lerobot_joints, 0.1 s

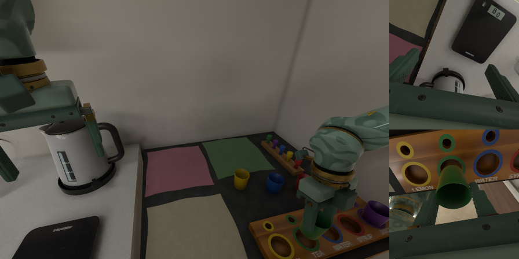R joints 18 134 -36 141 -82 63 13, 224 -406 981, -19 3 -98, -16 -99 0, 50. L joints 134 19 -98 89 -96 116 -150, 453 58 1183, 0 0 -100, 0 100 0, 110. Torso joints 302. Base. Head -28 30. Camera 160 -43 1363, 76 -41 -50, -47 -88 0
{"right_j1.pos": 17.6, "right_j2.pos": 133.7, "right_j3.pos": -35.9, "right_j4.pos": 141.1, "right_j5.pos": -82.3, "right_j6.pos": 63.0, "right_j7.pos": 12.8, "right_grip.pos": 46, "left_j1.pos": 133.8, "left_j2.pos": 18.8, "left_j3.pos": -98.3, "left_j4.pos": 88.6, "left_j5.pos": -95.6, "left_j6.pos": 115.9, "left_j7.pos": -149.9, "left_grip.pos": 100, "t1.pos": 302.1, "forward.pos": 0.0, "left.pos": 0.0, "turn_left.pos": 0.0, "pan.pos": -28.0, "tilt.pos": 30.0}

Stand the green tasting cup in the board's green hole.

{"right_j1.pos": 17.3, "right_j2.pos": 133.4, "right_j3.pos": -36.0, "right_j4.pos": 141.4, "right_j5.pos": -82.8, "right_j6.pos": 62.6, "right_j7.pos": 13.4, "right_grip.pos": 43, "left_j1.pos": 133.8, "left_j2.pos": 18.8, "left_j3.pos": -98.4, "left_j4.pos": 88.6, "left_j5.pos": -95.6, "left_j6.pos": 115.9, "left_j7.pos": -149.9, "left_grip.pos": 100, "t1.pos": 302.1, "forward.pos": 0.0, "left.pos": 0.0, "turn_left.pos": 0.0, "pan.pos": -28.0, "tilt.pos": 30.0}
